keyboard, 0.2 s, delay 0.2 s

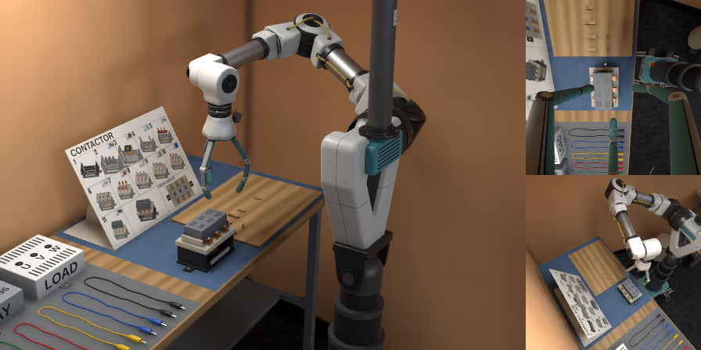R -97 858 1764, -1 100 0, 50 0 -87, 83, tips 0 -49 200, 42 24 200, -41 24 199. Base. Camera 1886, 1 42 91, 100 -2 0

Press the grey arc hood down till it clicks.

> r2
